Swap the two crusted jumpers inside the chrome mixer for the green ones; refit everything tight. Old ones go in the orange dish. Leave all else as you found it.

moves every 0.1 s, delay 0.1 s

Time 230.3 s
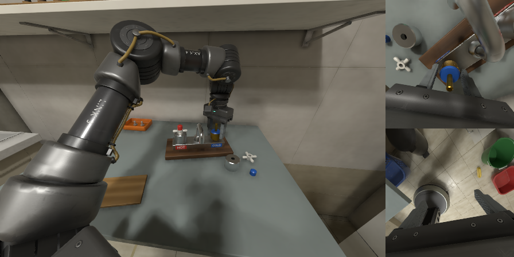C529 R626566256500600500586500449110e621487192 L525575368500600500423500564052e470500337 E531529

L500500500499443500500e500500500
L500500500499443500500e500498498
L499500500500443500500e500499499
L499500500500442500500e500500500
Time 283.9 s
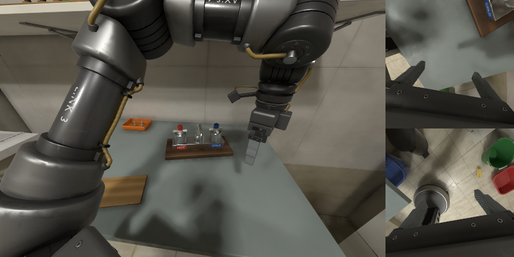C529 R626566256500600500586500449110e621487192 L545559322500600500563500578110e480486316 E531529

done
